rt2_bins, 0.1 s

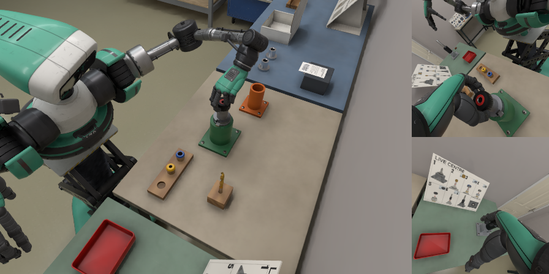R 414 -294 1234, 0 0 -100, 93 -36 0, 96, tips 15 -12 123, 21 106 124, 4 106 125, -13 107 122, -28 104 102. L 460 325 1074, 0 0 -100, 17 98 0, 44, tips 14 -16 124, 24 -75 126, 6 -75 126, -10 -43 56, -22 -42 51. Base. Camera 796 -253 1708, -36 52 -78, 81 59 1

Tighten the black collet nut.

0 128 128 128 128 128 128 0 128 128 128 128 128 128 128 128 128 128 128 128 128 128 128 128 128 128 128 128 129 132 128 128 128 128 127 128 128 127 128 128 128 128 128 128 128 128 128 128
